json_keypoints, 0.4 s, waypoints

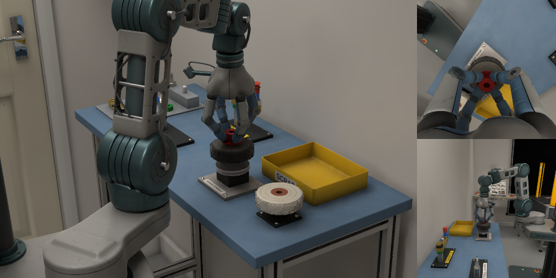R 479 284 132, 0 0 -100, 100 1 0, 26, tips 0 -22 156, 23 0 157, 0 23 157, -22 0 156. Base. Camera -142 -1010 746, 37 84 -40, 91 -41 -3
{"arm": {"points": [478.7, 283.6, 252.4, 455.9, 283.3, 132.4, 502.0, 283.9, 132.5], "thumb": [0.0, -22.5, 155.8], "index": [22.8, 0.0, 156.7], "middle": [0.0, 22.6, 156.6], "ring": [-22.3, 0.0, 156.4]}, "base": [0.0, 0.0, 0.000]}

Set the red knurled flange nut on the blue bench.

{"arm": {"points": [478.7, 283.3, 255.4, 468.9, 271.7, 135.3, 489.1, 295.8, 135.5], "thumb": [0.0, 0.4, 142.8], "index": [-14.9, 0.0, 131.7], "middle": [0.0, -14.1, 131.7], "ring": [13.7, 0.0, 132.4]}, "base": [0.1, 0.0, 0.000]}
